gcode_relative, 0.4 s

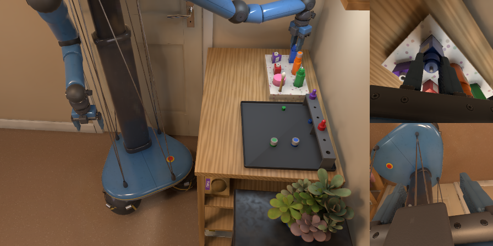R 147 -225 807, -14 2 -99, -35 -94 3, 94. L 202 821 942, 0 0 -100, 99 13 0, 28. Base. Camera 1224 -178 1821, -65 25 -72, 40 92 -5

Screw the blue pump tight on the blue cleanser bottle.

T2 G91 G1 X0.5 Y0.8 Z-0.2 A0.0 B0.0 C-2.7 S42.0
